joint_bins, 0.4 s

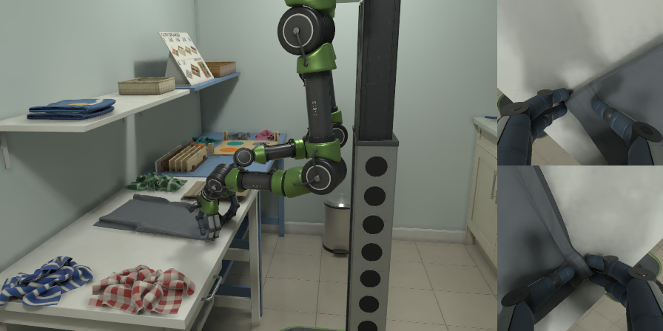R joints -20 -17 102 18 -44 149, 403 -85 817, 9 0 -100, -75 -66 -7, 16, tips 0 -16 142, 12 17 144, -12 18 144. L joints -19 -14 100 20 -45 146, 422 81 819, 9 0 -100, 73 -68 7, 30, tips 0 24 145, 12 -23 146, -12 -24 146. Torso joints 728. Base. Camera 18 1390 1451, 18 -94 -28, -98 -18 -3

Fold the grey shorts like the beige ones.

127 130 125 127 129 129 0 128 134 127 128 121 127 128 122 127 127 130 126 127 129 130 0 128 115 122 128 140 124 128 140 124 128 128 128 128
